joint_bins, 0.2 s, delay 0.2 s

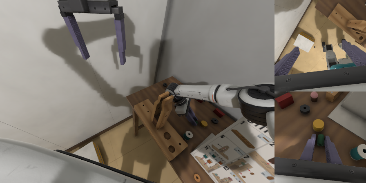R joints 84 4 -129 57 -90 96 -21, 487 -250 17, -17 -69 -70, -97 24 0, 27. L joints 148 38 -122 96 -47 95 -132, 407 209 406, 0 0 -100, 0 -100 0, 128. Torso joints 390. Base. Head 15 47. Camera 147 21 558, 66 18 -73, 26 -97 0

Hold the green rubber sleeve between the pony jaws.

137 148 135 155 127 111 134 53 128 128 128 128 128 128 128 255 128 128 128 128 128 128
